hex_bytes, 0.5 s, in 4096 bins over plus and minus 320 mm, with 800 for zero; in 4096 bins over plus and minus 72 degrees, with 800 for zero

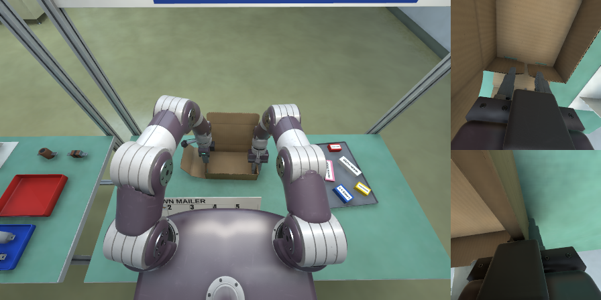R 156 858 408, -1 92 -39, 100 1 -2, 15. L -95 803 462, -1 100 -1, -2 -1 -100, 42. Base. Head 0 58. Camera 888, 0 85 53, 100 0 0

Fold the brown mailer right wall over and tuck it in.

81B7FF8418068037FFDEB8018027FF800800800872800800800800800
